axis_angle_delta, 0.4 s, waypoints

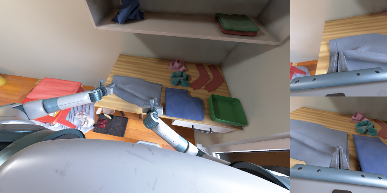R 501 9 857, 82 0 -57, 0 -100 0, 4. L 600 383 852, 82 0 -57, 0 -100 0, 6. Base. Head 10 58. Camera 121 14 1517, 52 9 -85, 17 -98 0

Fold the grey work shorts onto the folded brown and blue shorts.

right position: -1.6 -0.1 -1.1; rotation: 0.05 -1.00 0.00 5.0; gripper: 0.2
left position: -1.5 0.1 -0.7; rotation: -0.03 -1.00 -0.02 3.4; gripper: 0.7
base: 0.0 0.0 0.0
